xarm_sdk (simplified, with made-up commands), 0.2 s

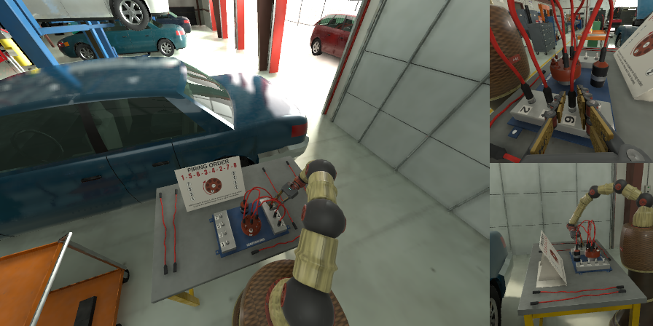R 504 -177 82, -22 89 -40, 97 25 1, 25. Base. Camera 57 159 1014, 66 -22 -72, -32 -95 0
arm.set_servo_cartesian([504.1, -176.6, 81.9, 178.3, -66.2, 106.0])
arm.set_gripper_position(163)
base.move(0.0, 0.0, 0.0)

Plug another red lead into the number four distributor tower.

arm.set_servo_cartesian([504.6, -176.3, 81.1, 178.5, -66.2, 106.0])
arm.set_gripper_position(173)
